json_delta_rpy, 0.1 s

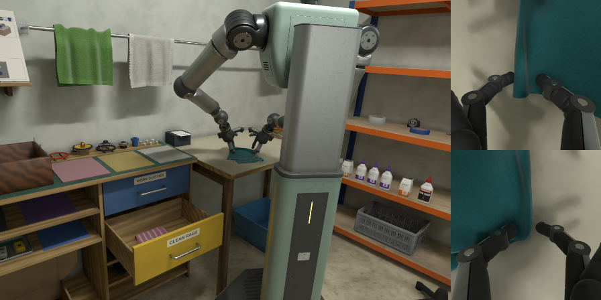R 567 -1 795, 48 28 -83, 88 -16 45, 25, tips 0 -22 145, 23 102 129, 0 21 147, -23 102 129. L 582 117 795, 35 -42 -84, -88 15 -45, 25, tips 0 22 145, 23 -102 129, 0 -21 147, -23 -100 131. Base. Camera -1039 490 1286, 94 -19 -29, -18 -98 6

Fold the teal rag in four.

{"right": {"position": {"x": -0.2, "y": 0.1, "z": 2.9}, "rotation": {"roll": 0.0, "pitch": -0.3, "yaw": 0.1}, "grip": 0.23, "middle": {"middle_x": 0.0, "middle_y": 1.2, "middle_z": 0.0}}, "left": {"position": {"x": 0.1, "y": -0.3, "z": 3.0}, "rotation": {"roll": 0.0, "pitch": -0.4, "yaw": 0.0}, "grip": 0.23, "thumb": {"thumb_x": 0.0, "thumb_y": 1.1, "thumb_z": 0.0}, "middle": {"middle_x": 0.0, "middle_y": -1.3, "middle_z": 0.0}}}
